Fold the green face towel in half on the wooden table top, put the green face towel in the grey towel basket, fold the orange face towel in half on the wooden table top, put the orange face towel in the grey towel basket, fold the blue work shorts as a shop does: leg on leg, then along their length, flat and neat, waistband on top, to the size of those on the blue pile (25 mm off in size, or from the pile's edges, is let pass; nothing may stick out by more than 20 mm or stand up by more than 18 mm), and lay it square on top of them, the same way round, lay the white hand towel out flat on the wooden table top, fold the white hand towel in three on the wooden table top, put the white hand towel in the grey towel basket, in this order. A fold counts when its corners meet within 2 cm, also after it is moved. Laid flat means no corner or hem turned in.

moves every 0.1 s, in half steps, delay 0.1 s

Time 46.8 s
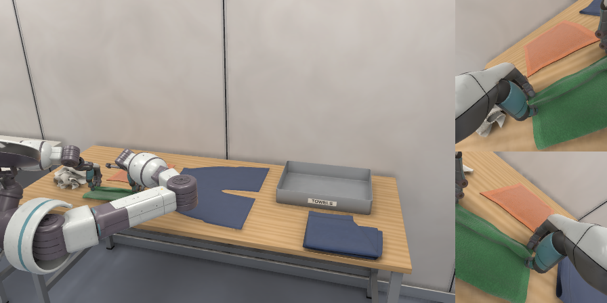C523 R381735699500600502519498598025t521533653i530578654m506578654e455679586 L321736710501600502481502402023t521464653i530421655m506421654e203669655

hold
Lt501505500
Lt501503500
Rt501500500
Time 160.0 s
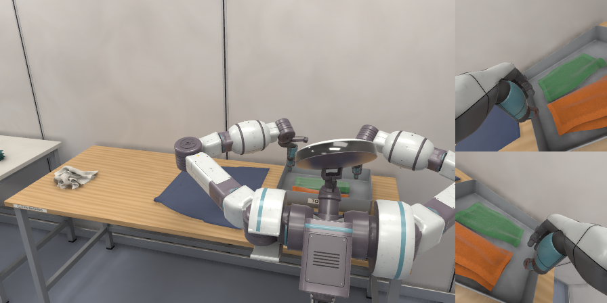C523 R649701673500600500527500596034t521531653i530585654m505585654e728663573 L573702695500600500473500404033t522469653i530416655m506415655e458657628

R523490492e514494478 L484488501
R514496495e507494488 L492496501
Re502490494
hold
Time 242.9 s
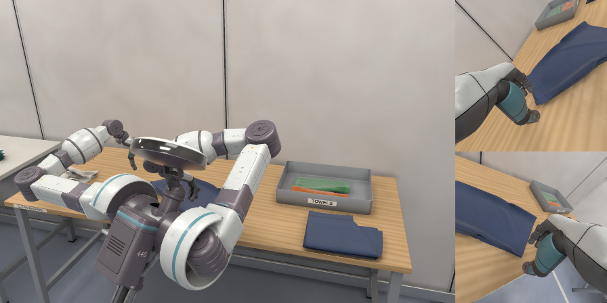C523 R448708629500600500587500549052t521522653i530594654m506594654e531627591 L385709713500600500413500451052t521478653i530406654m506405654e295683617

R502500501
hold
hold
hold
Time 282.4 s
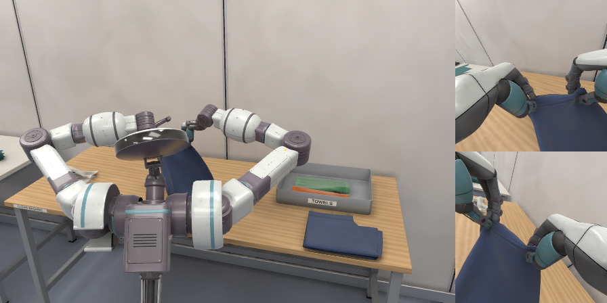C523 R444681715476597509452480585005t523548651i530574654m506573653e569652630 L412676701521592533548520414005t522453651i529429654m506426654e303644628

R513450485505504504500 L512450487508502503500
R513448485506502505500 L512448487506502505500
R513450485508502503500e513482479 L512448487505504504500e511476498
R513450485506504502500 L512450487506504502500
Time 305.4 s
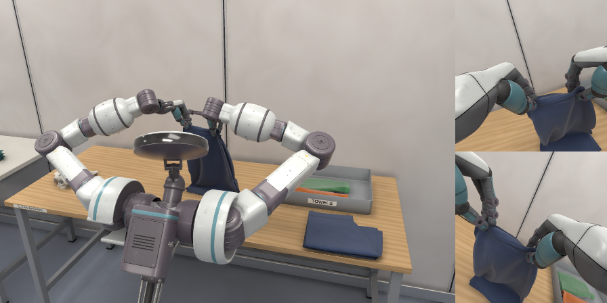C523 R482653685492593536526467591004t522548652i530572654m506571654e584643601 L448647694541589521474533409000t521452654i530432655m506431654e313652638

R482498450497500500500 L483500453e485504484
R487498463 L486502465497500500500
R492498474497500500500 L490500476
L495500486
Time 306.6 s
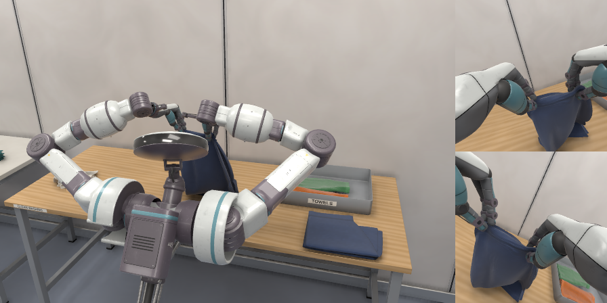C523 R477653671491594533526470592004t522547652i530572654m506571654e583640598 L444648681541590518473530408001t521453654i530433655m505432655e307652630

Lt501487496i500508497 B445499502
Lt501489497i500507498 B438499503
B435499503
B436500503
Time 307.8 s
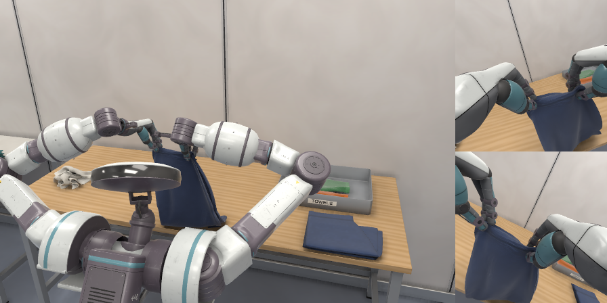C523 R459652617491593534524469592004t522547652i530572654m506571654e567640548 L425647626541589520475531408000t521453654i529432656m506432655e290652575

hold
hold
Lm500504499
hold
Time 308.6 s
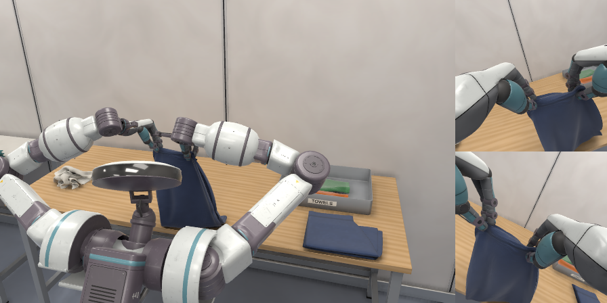C523 R459652618491594534524469592004t522547652i530572654m506571654e567640548 L425647628540589519475531408000t521453654i529432656m506432655e291652575

R500500500
hold
hold
hold
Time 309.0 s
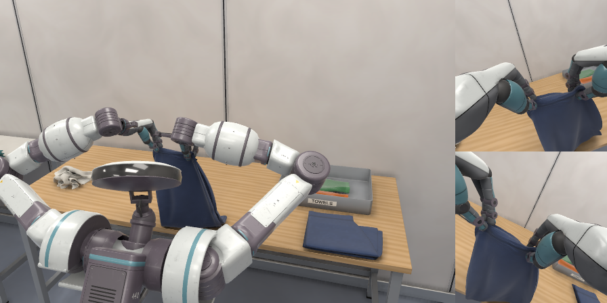C523 R459652618491594534524469592004t522547652i530572654m506571654e567640548 L425647628540589519475531408000t521453654i529432656m506432655e291652575

hold
R499486494501500498500 L500488497
R499472492503502500500 L500476497503500500500
R498456489506502499500 L499458494506502499500
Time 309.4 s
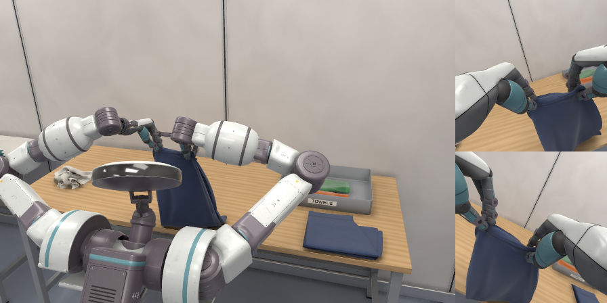C523 R459651618492594534524468592004t522547652i530572654m506571654e566640548 L425646628541589519475531408000t521453654i529432656m506432655e291652575

R498446489507502498500 L499450494507502498500
R497440490508502499500e491466491 L501444496507502498500e508486503
R498442496508502499500e490466490 L501444498508502499500e508486506
R502440504507502498500e490468493 L502440504508500499500e512482507
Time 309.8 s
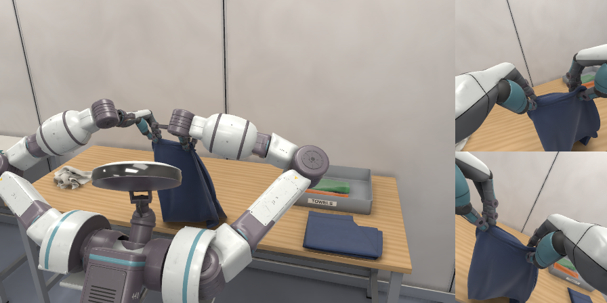C523 R459640616493592539525464590004t522547652i530572654m506571654e565635547 L425635627542588523474536410000t521453654i529432656m506432655e292649575

R505436511507500498500e489472495 L503436510507500498500e514478508
R505438516507500498500e491476496 L504440518507500498500e516480509
R506448522507500498500e492482497 L505448524507500498500e517482510
R509466529506500499500 L509466529507500498500e516490512
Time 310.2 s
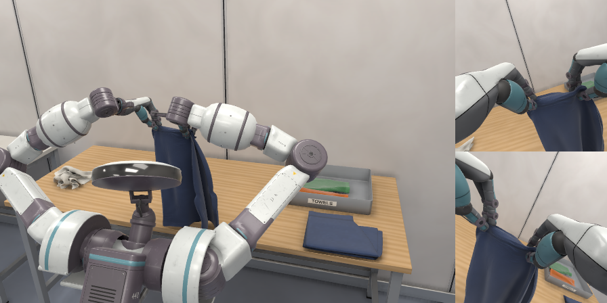C523 R460627619495590543525459588004t522548652i530572654m506571654e563629546 L426623630543586527475541412000t521453654i529432656m506432655e295644577

R510480534506500499500 L510480534
R513490544 L514492542
R513494549503500500500 L515494548504500498500
R517494555503500500500e500510507 L514494555e520502520
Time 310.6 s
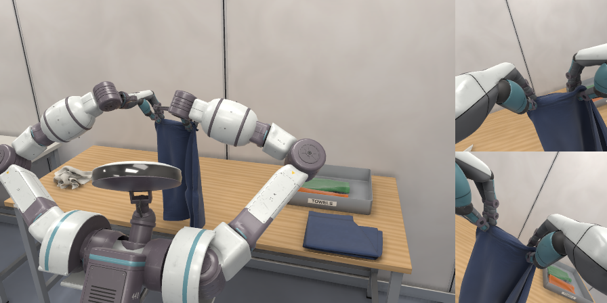C523 R462623627495589545525457587004t522548652i530572654m505571654e562628547 L429619637544585529475543413000t521453654i529432656m506432655e298642580

R516494556504500501500e500508507 L516494559t501487496i500509497m500504498e523502522
R518496560e499510509 L520496561503500500500t501488496e527500524
R520498564504500498500e496512512 L518496563504498498500e525500523
R520498564504500498500e495514514 L517498565504498498500e525502523
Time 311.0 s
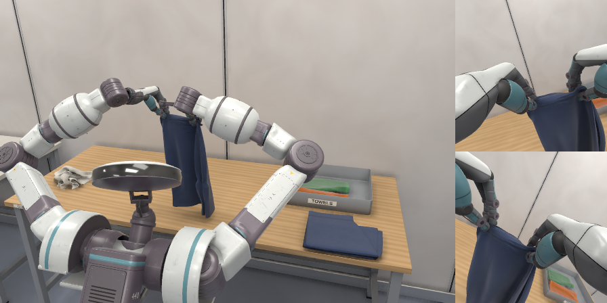C523 R465622639495588547525456586004t522548652i530572654m505571654e561630549 L432618650544584531475545414000t521453654i530432656m506432655e303642584

R518496563506500499500e495512514 L517498565504500498500e527498520
R517498562e493512512 L518498560t501486496i500509497e526500522
R518498557e493512512 L516498559504500498500t501487496e526502522
R516498556504500501500e492510514 L516500556t501485496i499510497m500504498e527502520
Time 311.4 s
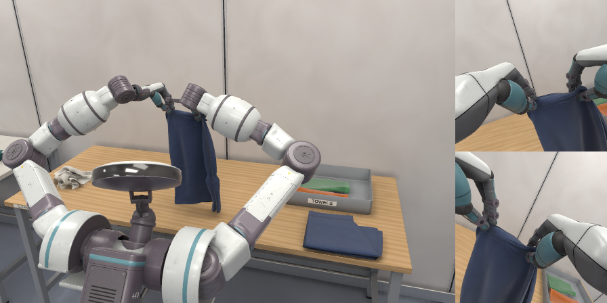C523 R469622653496587548524454585004t522548652i530572654m505571654e559633552 L436617663545583532475546415000t521453654i530433656m506432655e309642589

R516498556e492510514 L516500556t501487496i499509497e526502519
R517500555e491510513 L517498555503498500500t501488496i499508497m500503498e527500520
R517500555503500500500e491508513 L517498555504498498500
R516500556504500498500 L516500556
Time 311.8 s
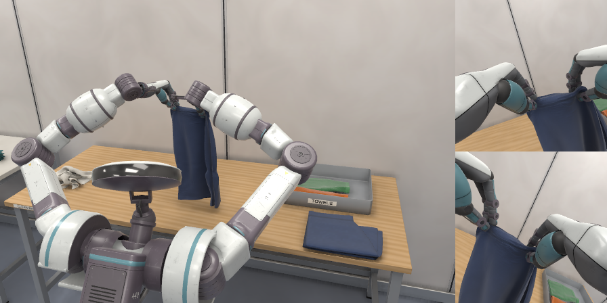C523 R473622664496587550524453585004t522548652i530572654m505571654e557634555 L439618675545583533476547415000t521453654i530433656m505432655e315642594

R516498556 L516500556503500500500
R516500556 L516500556503500500500
R517498555504500501500 L516500556e533506522
R513498549 L513500549504500498500
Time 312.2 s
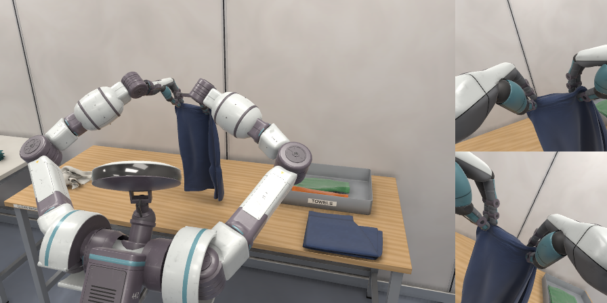C523 R476622676497586550524452584004t522548652i530572654m505571654e554636558 L443618687545582534476548416000t521453654i530433656m505432654e321641597

R514500542e487500511 L513500544
R509498531 L508498533
R506496519503500500500 L506498522
R503498510 Lt501488497
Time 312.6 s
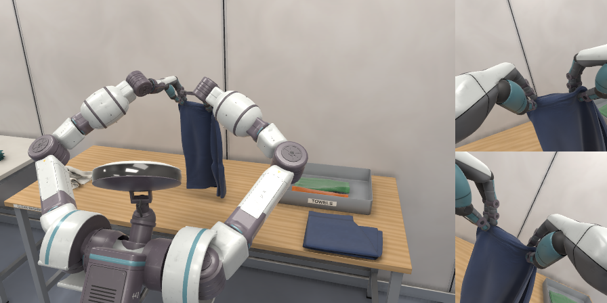C523 R478622685496586551524451584004t522548652i530572654m505571654e551637561 L445618696546582535476550417000t521453654i530433656m505432654e327642601

L500498503
hold
hold
hold
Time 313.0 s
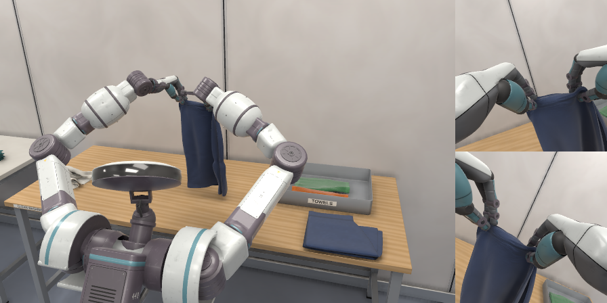C523 R479622686497585552524450583004t522548652i530572654m505571654e550637562 L445618697546581536476550417000t521453654i530432656m505432655e327642601

hold
hold
hold
hold
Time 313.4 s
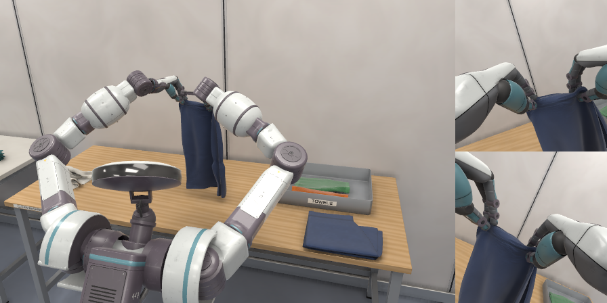C523 R479622686497585552524450583004t522548652i530572654m505571654e551637562 L445617697546581536476550417000t521453654i530432656m505432655e327642601

hold
hold
hold
hold
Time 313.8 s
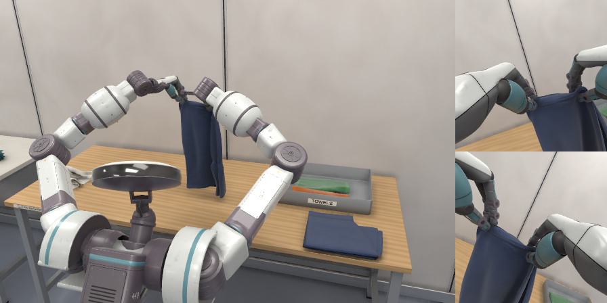C523 R479622686497585552524450583004t522548652i530572654m505571654e551637562 L445617696546581536476550417000t521453654i530432656m505432655e327642601

hold
hold
hold
hold
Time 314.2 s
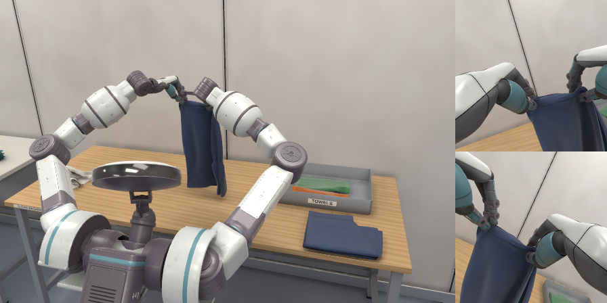C523 R479622686497585552524450583004t522548652i530572654m505571654e551637562 L445617696546581536476550417000t521453654i530432656m505432655e327642601

hold
hold
hold
hold
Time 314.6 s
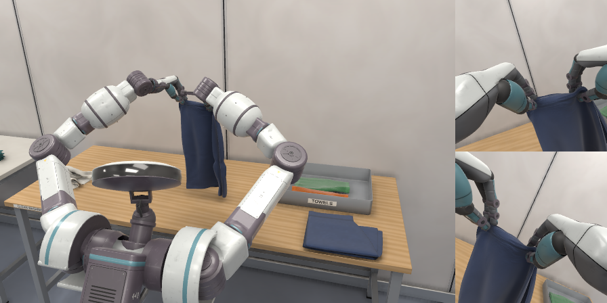C523 R479622686497585552524450583004t522548652i530572654m505571654e551637562 L445617696546581536476550417000t521453654i530432656m505432655e327642601

hold
hold
hold
hold
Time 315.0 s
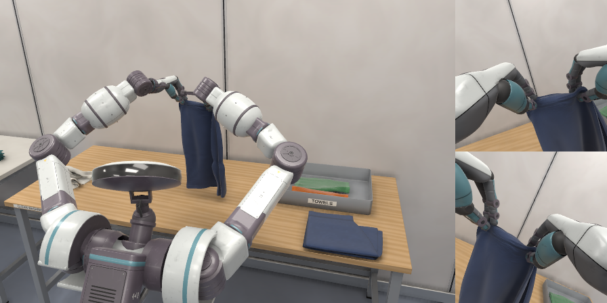C523 R479622686497585552524450583004t522548652i530572654m505571654e551637562 L445617696546581536476550417000t521453654i530432656m505432655e327642601

hold
hold
hold
R497506500 L497504500
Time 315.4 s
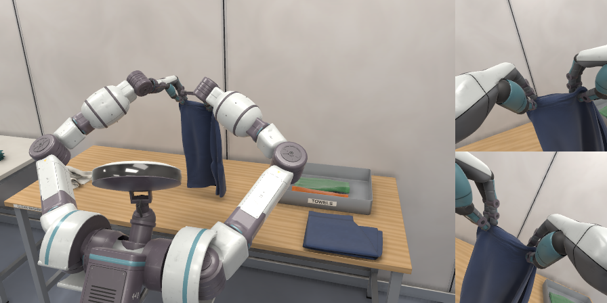C523 R479622686497585552524450583004t522548652i530572654m505571654e551637562 L445617696546581536476550417000t521453654i530432656m505432655e327642601

R490516503 L492510501
R484526505 L484518505
R477530508 L477522508
R474530508 L474520508
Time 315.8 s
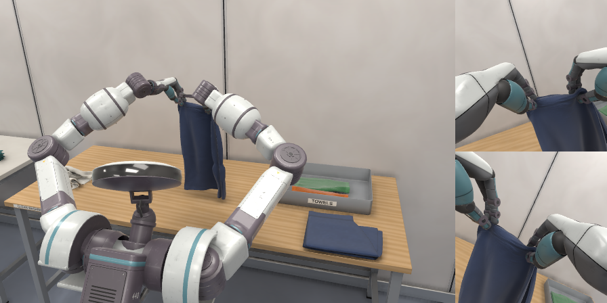C523 R476626686496585552524450583004t522548652i530572654m505571654e550639562 L443620697546581536476550417000t521453654i530432656m505432655e326643601

R471526509 L472518507
R468520506e483502513 L470514508
R464516506e481498513 L465512507
R462514504498500499500e477496515 L462510504499500502500e482516494
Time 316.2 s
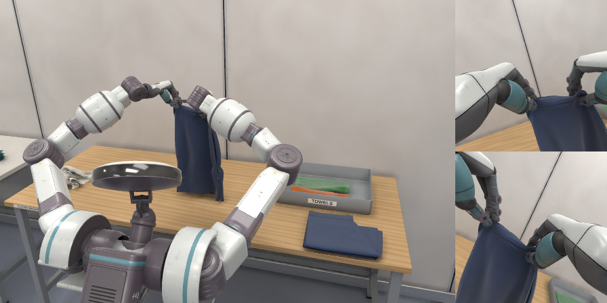C523 R470631688497585552524450583004t522548652i530572654m505571654e547641565 L437624699546581536476550417000t521453654i530432656m505432655e321646599

R459514505e474498516 L459510505e479514492
R458514504497500500500e474498516 L460512503497500500500e475510487
R462512502 L459510502e475508487
R460512498 L458510499t501487496i499509497m501504499e472510484
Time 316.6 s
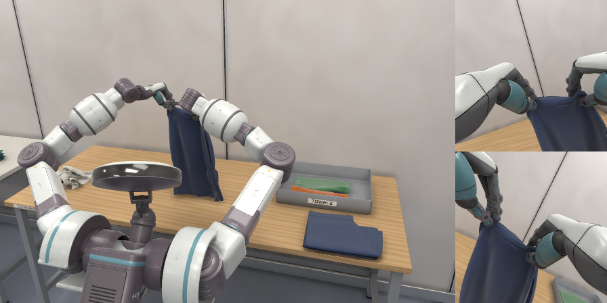C523 R462634689497586551524451584004t522548652i530572654m505571654e542640569 L429627700546582535476549416000t521453654i530432656m505432655e317649597

R459514495 L459512495499500502500t501488497e473512486
R459512492499500502500 L457512491t501487496e472514484
R459512488 L459514488497500500500t502485495i500510496m500505498
R463514483497500500500 L465514484t502483495i500512496
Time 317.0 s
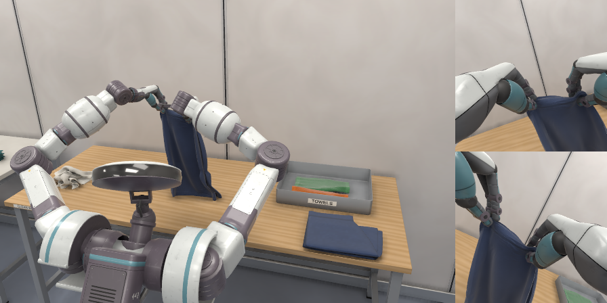C523 R453637688496586550524452584004t522548652i530572654m505571654e538640571 L421629699545582534475548416000t521453654i530432656m506432655e311651594

R471512479 L470512480497500500500t502482494i500513495m500506497
R479512475497500500500 L476514475t502480493i499514495
R481514471497500500500 L481516471497500500500t502479493m500507497
R484516468497500500500e505498496 L484516468496500502500
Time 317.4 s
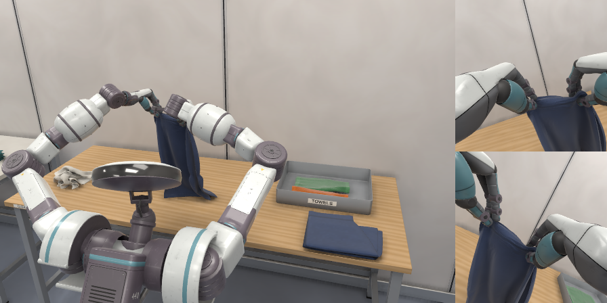C523 R447640684496587549525453585004t522548652i530572654m505571654e536641573 L415632694545583533476547415000t521452654i531433656m506432655e305653590

R485516467497500500500e506494495 L484516468
R488512466497500500500 L486514468497500500500
R490510470497500500500 L488512469497500500500i499515495
R493508475497500500500 L490510476e485512489
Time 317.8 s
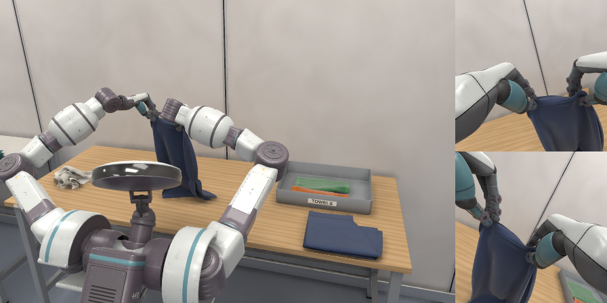C523 R444643677495588548525455586004t522548652i530572654m505571654e537641572 L412636687545584531476545414000t521452654i530433656m505432655e300655586

R495506484497500500500 L495506484
R497504490 L499504492t502480493i499513495
R500502497 Lt502485495i499509496m501504498
L498498499t501487496i499508497
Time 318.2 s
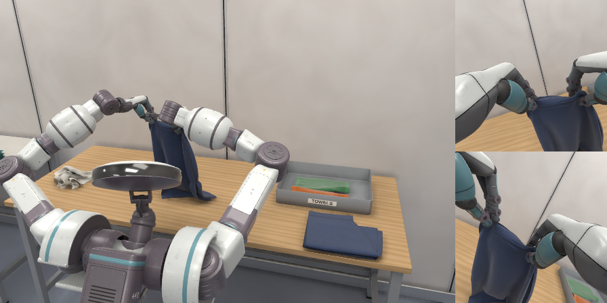C523 R443645674495588547525456586004t522548652i530572654m505571654e538641572 L411637684544584531476545414000t521453654i530434656m505433655e297656584

hold
hold
hold
hold
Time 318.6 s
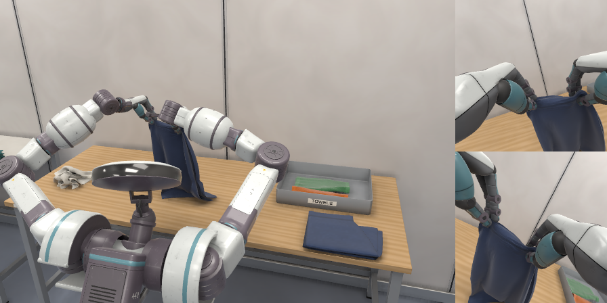C523 R443644674495588547525456586004t522548652i530572654m505571654e538641572 L410637684544584531475544414000t521453654i530433656m506433655e297656584

hold
hold
hold
hold
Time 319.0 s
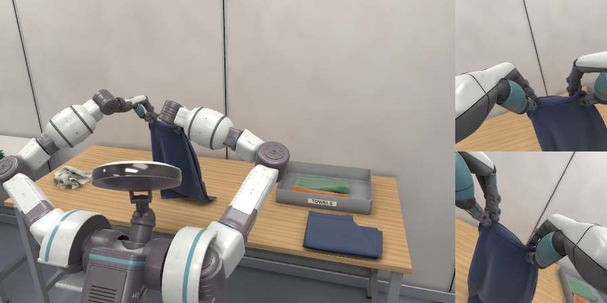C523 R443644674495588547525456586004t522548652i530572654m505571654e538641572 L411637684544584531475544414000t521453654i530433656m506433655e297656584

hold
hold
hold
hold
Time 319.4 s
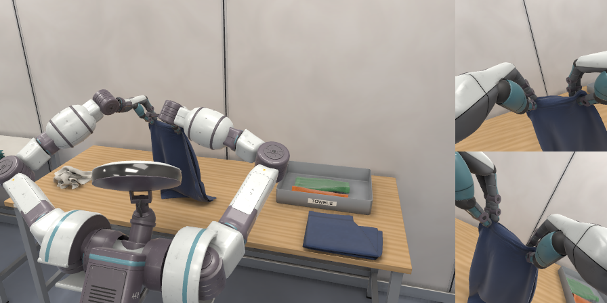C523 R443644674495588547525456586004t522548652i530572654m505571654e538641572 L410637684544584531475544414000t521453654i530433656m506433655e297656584

hold
hold
hold
hold
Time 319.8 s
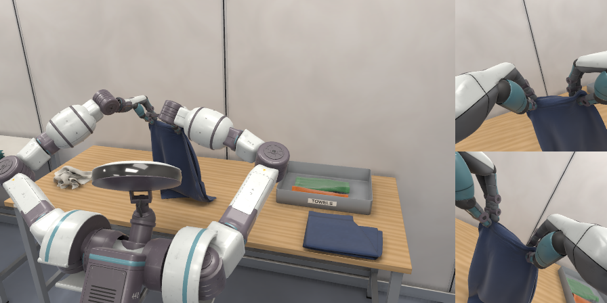C523 R443644674495588547525456586004t522548652i530572654m505571654e538641572 L411637684544584531475544414000t521453654i530433656m506433655e297656584

hold
hold
hold
R500498493 L500500493
R499498484 L499500484499500502500
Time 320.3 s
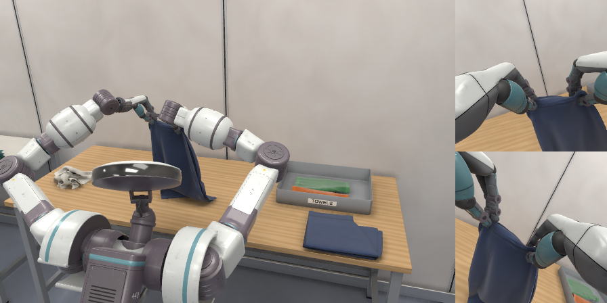C523 R443644674495588547525456586004t522548652i530572654m505571654e538641572 L411637684544584531475544414000t521453654i530433656m506433655e297656584

R498498476 L498498476497500500500
R497498470497500500500 L497498470t502486496i499510497
R496500468 L496500468i499509497
R496500468e509492491 L495502469499500502500
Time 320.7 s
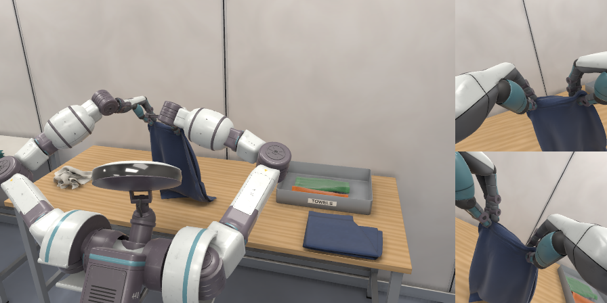C523 R443644670495589546525456586004t522548652i530572654m505571654e539641571 L410637680544585530475543413000t521453654i530433656m506433655e295656582

R496500468e509492491 L497502470i500509497
R498498469497500500500e509492491 L498500469497500500500t502486496
R498500469e508494493 L496498468497500500500
R498500469497500500500e508494493 L496500468
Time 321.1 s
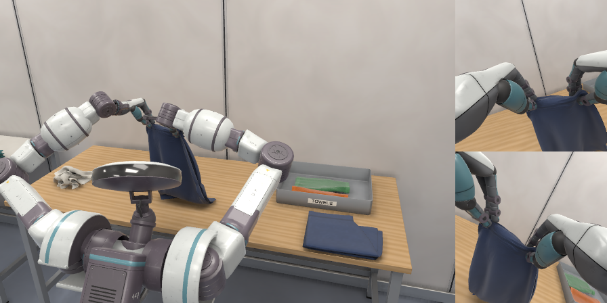C523 R442645663495589545525457587004t522548652i530572654m505571654e541640569 L410638674544585529475543413000t521453655i530433656m506433655e293657579

R496500468 L496502468
R496500468497500500500 L495502469497500500500
R496500468 L495502469
R497500470497500500500 L495502469497502500500
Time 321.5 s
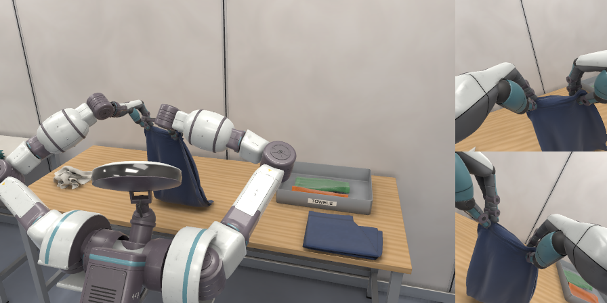C523 R442645656494590544525459587004t522548652i530572654m505571654e543639568 L409638667543585528475542412000t521454655i530433656m506433655e290657576

R497502470497500500500 L495504469496502502500
R495502469496500499500 L495504469
R496504468e505492494 L495504469497500500500t502484495i499510496e491506491
R496504468497500500500e506490492 L495506469497500500500t501485496i499509497e491508491
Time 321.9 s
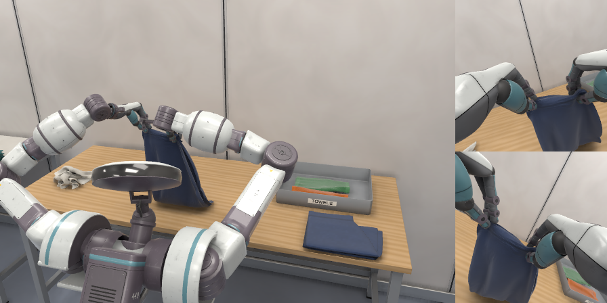C523 R441645650494590543525460588004t522548652i530572654m505571654e544639567 L408639661543586526475540412000t521454655i530433656m506433655e288657573

R495504469 L495506469t501486496
R497504470497500500500 L495506469497500500500
R495504469497500500500 L494506471496500502500
R495504469497500500500 L495508469
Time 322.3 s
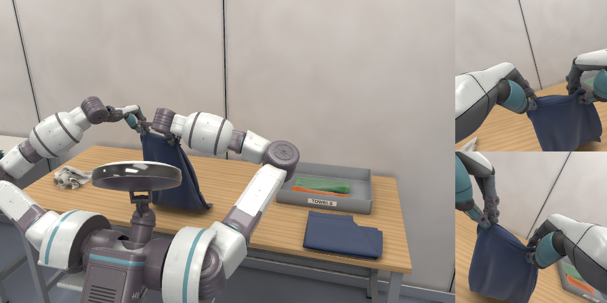C523 R440647644493591541525461589004t522548652i530572654m505571654e545638566 L407640654543587525475538411000t521453655i530433656m506433655e285658571

R496506472497500500500 L496508472497500500500
R498506476496500499500 L495508476497500500500
R497504483 L497504483
R497502488497500500500 L498502489
